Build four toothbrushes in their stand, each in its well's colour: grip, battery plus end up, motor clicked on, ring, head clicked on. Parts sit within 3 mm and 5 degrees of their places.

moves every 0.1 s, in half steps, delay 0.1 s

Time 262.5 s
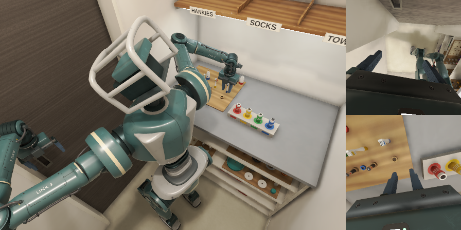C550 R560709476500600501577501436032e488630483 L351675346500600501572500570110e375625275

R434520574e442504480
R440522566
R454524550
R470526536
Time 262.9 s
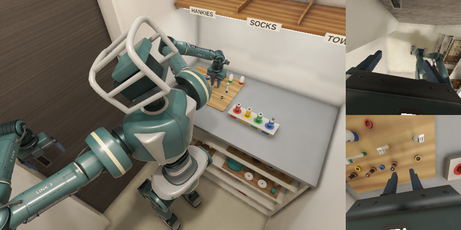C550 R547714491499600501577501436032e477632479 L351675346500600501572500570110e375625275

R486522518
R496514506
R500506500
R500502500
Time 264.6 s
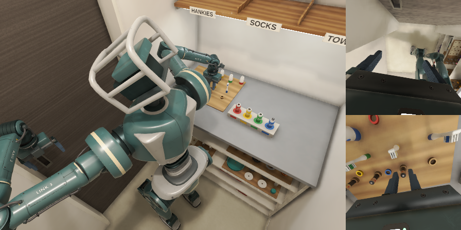C550 R544723495499600501577501436018e478636480 L351675346500600501572500570110e375625275

hold
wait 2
R500498500500500500495
R500490500
R500478500
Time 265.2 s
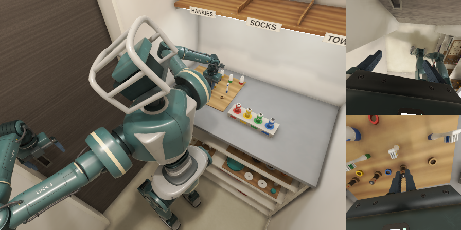C550 R544722495499600501577501436012e478636480 L351675347500600501572500570110e375625275

R502466496
R508458490
R522458474
R538460456
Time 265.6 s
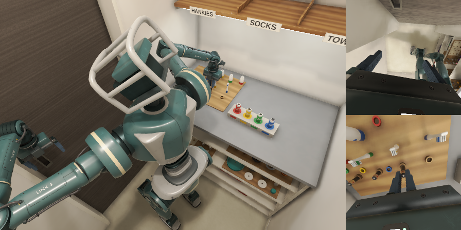C550 R546714492499600501577501436012e478632479 L351675346500600501572500570110e375625275

R552464440e536474512
R558466430
R564470424
R566472422
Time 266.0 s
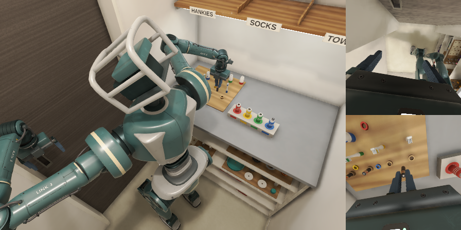C550 R558706478499600501577502436012e488628482 L351675346500600501572499570110e375625275

R568476420
R570476420
R568478420
R568478418
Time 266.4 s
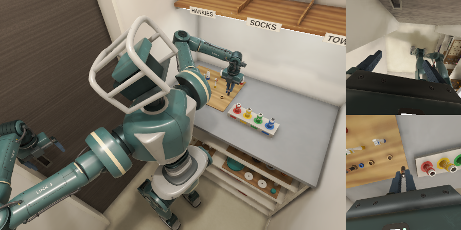C550 R573701461499600501577501436012e505627485 L351675347500600501572499570110e375625275

R568478418
R570478420
R570482420
R568484420
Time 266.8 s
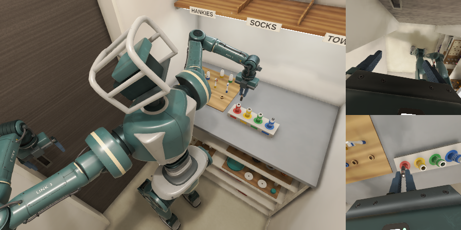C550 R586697446499600501577501436012e527629484 L351675347500600501572499570110e375625275

R564488424
R558494432
R550502442
R540508454
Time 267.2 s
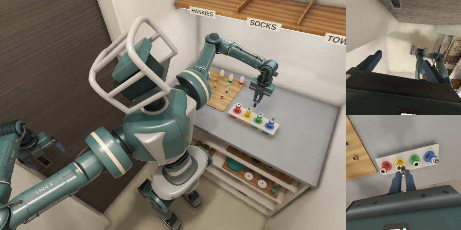C550 R599695430499600501577501436012e545633478 L351675346500600501572499570110e375625275

R526514472
R514520486
R504516494
R500510498
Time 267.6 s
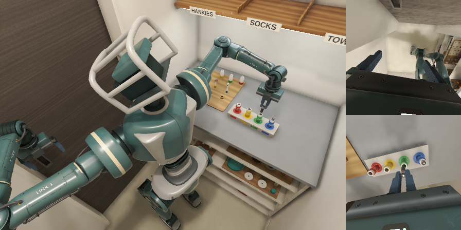C550 R604699424499600501577501436012e550634475 L351675346500600501572499570110e375625275

hold
hold
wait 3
R500502500
R498506498498500498500
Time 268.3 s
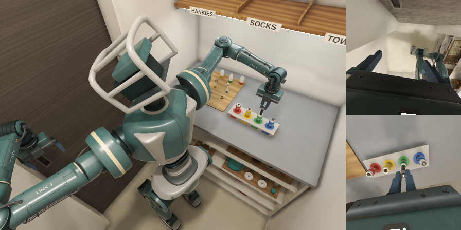C550 R604700424500600501577501436012e550634475 L351675346500600501572500570110e375625275

R498510498
R500510500
R502510502
R502512500
